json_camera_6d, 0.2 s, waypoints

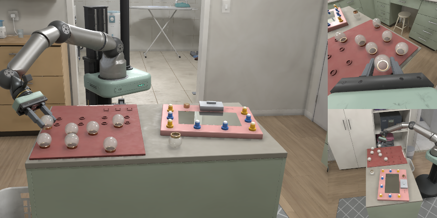R -417 46 1274, 69 70 -17, -50 29 -82, 44. Base. Camera 563, 3 -94 -35
{"arm": {"position": [-0.417, 0.046, 1.274], "rotation": [0.521, -0.652, -0.551, -0.498, 0.293, -0.816], "gripper": 0.044}, "base": [0.000, 0.000, 0.000]}

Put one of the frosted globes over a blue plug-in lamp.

{"arm": {"position": [-0.388, 0.022, 1.269], "rotation": [0.533, -0.659, -0.531, -0.459, 0.302, -0.836], "gripper": 0.033}, "base": [0.000, 0.000, 0.000]}
